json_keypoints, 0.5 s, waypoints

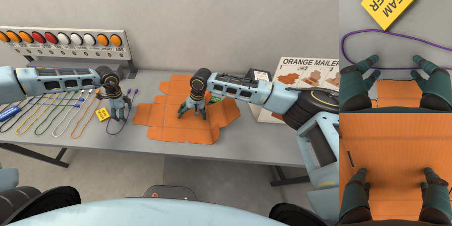R 489 -87 14, 1 0 -100, 1 100 0, 112, tips 18 -67 131, 19 66 131, -19 66 131, -19 -67 131. L 471 268 20, 0 3 -100, 100 0 0, 69, tips 19 43 130, 19 -42 130, -19 -42 129, -19 42 129. Base. Head 4 53. Camera 123 9 502, 60 4 -80, 6 -100 0
{"right": {"points": [488.2, -87.3, 134.2, 488.5, -153.0, 14.1, 489.6, -21.3, 14.3], "thumb": [18.4, -66.9, 131.2], "index": [18.6, 66.3, 131.0], "middle": [-18.6, 66.0, 131.2], "ring": [-18.6, -66.8, 130.9]}, "left": {"points": [470.6, 264.4, 140.3, 515.3, 268.1, 20.4, 426.4, 268.3, 20.3], "thumb": [18.6, 42.9, 129.6], "index": [18.6, -42.2, 129.6], "middle": [-18.6, -41.8, 128.6], "ring": [-18.6, 42.3, 128.6]}, "base": [0.0, 0.0, 0.000], "head": [0.063, 0.923]}

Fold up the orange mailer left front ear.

{"right": {"points": [488.7, -89.3, 122.8, 488.6, -150.3, 2.7, 489.6, -27.8, 2.9], "thumb": [18.5, -64.4, 131.1], "index": [18.6, 54.8, 134.8], "middle": [-18.6, 58.5, 133.3], "ring": [-18.6, -64.8, 131.9]}, "left": {"points": [450.4, 225.7, 172.4, 469.4, 234.7, 50.7, 419.7, 205.4, 54.6], "thumb": [18.6, 26.3, 110.3], "index": [18.6, -27.1, 111.2], "middle": [-18.6, -26.2, 110.5], "ring": [-18.6, 26.6, 110.5]}, "base": [-0.1, 0.2, 0.000], "head": [0.064, 0.924]}
